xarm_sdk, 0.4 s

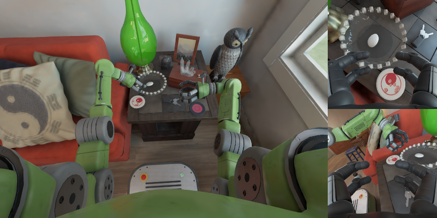R 512 -104 679, 9 98 -20, 93 -15 -34, 48, tips 18 -32 131, 18 32 131, -18 32 131, -18 -32 131. L 644 111 596, 29 -54 -79, -82 -57 9, 48, tips 18 32 130, 18 -32 131, -18 -32 131, -18 32 131. Camera 100 -4 1209, 51 -3 -86, -5 -100 0
right.set_servo_cartesian([511.8, -103.9, 678.5, -120.2, -66.7, 22.9])
right.set_gripper_position(325)
right.move_thumb(18.4, -32.1, 131.2)
right.move_index(18.4, 32.2, 130.6)
right.move_middle(-18.4, 32.2, 130.6)
right.move_ring(-18.4, -32.2, 130.7)
left.set_servo_cartesian([643.9, 110.8, 595.5, 173.5, -36.9, -51.1])
left.set_gripper_position(324)
left.move_thumb(18.4, 32.0, 130.5)
left.move_index(18.4, -32.1, 130.7)
left.move_middle(-18.4, -32.1, 130.7)
left.move_ring(-18.4, 32.1, 130.7)

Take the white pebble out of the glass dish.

right.set_servo_cartesian([511.8, -103.9, 678.2, -120.3, -66.7, 23.0])
right.set_gripper_position(327)
right.move_thumb(18.4, -32.7, 131.4)
right.move_index(18.4, 32.3, 131.2)
right.move_middle(-18.4, 32.3, 131.2)
right.move_ring(-18.4, -32.4, 131.2)
left.set_servo_cartesian([675.7, 85.6, 581.1, 173.8, -36.5, -51.3])
left.set_gripper_position(327)
left.move_thumb(18.4, 32.5, 130.6)
left.move_index(18.4, -32.3, 131.1)
left.move_middle(-18.4, -32.3, 131.1)
left.move_ring(-18.4, 32.3, 131.1)
